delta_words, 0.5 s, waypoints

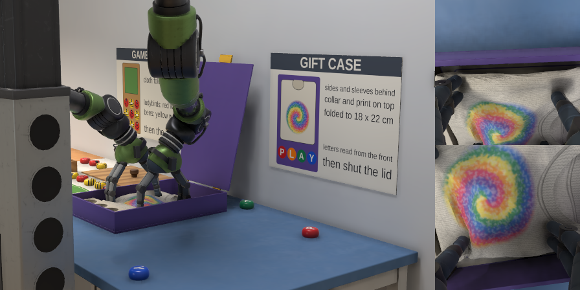R -139 417 1685, -8 99 12, 82 0 57, 105, tips 0 -62 146, 12 60 147, -12 61 147. L -218 417 1781, 6 100 -6, 85 -2 52, 120, tips 0 69 146, 12 -68 146, -12 -68 147. Base. Camera 454, 0 16 99, 100 0 0

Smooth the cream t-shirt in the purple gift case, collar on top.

R right 4 up 1 away 3 tipnear 1 tipleft 2 open 18t500491500i500509500m500509499 L right 4 down 1 away 4 tipnear 1 tipleft 2 open 2t500501500i500499500m500499500 B500500500
